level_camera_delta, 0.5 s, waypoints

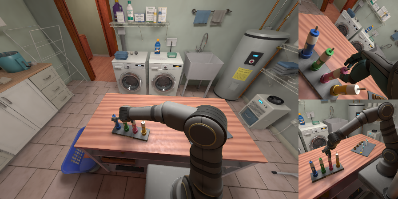R -106 541 389, 0 100 0, 8 0 100, 27, tips 13 20 104, 20 58 105, 5 59 105. Base. Camera 724, 0 68 73, 100 0 0

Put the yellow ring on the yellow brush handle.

R553491530501489500503t500499501i500501500m500501500 B500500500
